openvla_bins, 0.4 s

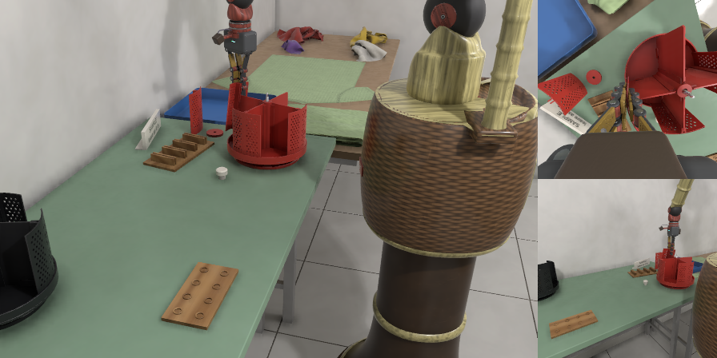R -85 -265 1640, -1 89 46, 71 33 -62, 2. Base. Camera 699, 1 -89 -46

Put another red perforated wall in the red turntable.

128 137 135 144 143 109 0 128 128 128
